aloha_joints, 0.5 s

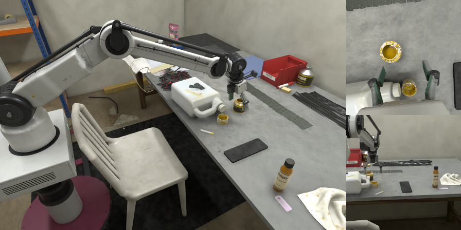R joints 11 64 112 3 75 -13, 967 -167 78, 27 0 -96, 3 -100 0, 100. Torso joints 201. Base. Camera 273 -856 713, 34 72 -60, 90 -44 -2
[0.191, 1.122, 1.947, 0.057, 1.307, -0.229, 0.80, 0.201, 0.000, 0.000, 0.000]

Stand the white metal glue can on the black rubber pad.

[0.149, 1.130, 1.919, 0.049, 1.297, -0.195, 0.80, 0.201, 0.000, 0.000, 0.000]
